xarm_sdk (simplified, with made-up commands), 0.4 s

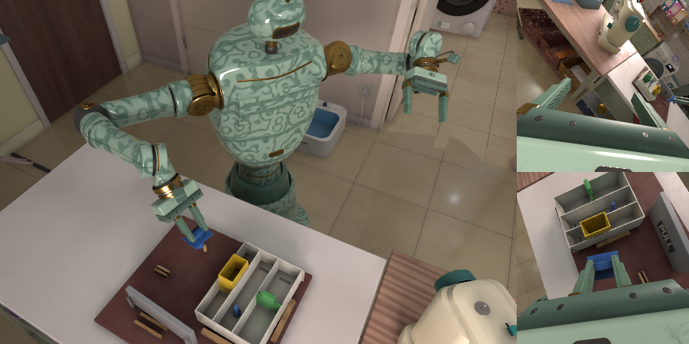R 501 -395 146, 49 23 -84, 42 -91 0, 31. L 483 289 263, 73 -44 -53, -29 -89 35, 110. Base. Camera 1062 -475 921, -63 28 -72, 42 91 -2
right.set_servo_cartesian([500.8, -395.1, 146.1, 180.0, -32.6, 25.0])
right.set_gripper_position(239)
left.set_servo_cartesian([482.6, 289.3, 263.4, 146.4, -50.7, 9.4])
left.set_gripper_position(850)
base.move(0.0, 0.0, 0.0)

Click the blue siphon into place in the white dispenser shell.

right.set_servo_cartesian([591.8, -382.8, 166.2, 179.8, -32.6, 29.3])
right.set_gripper_position(8)
left.set_servo_cartesian([482.9, 289.5, 263.2, 146.4, -50.7, 9.4])
base.move(-0.1, 0.0, 0.0)
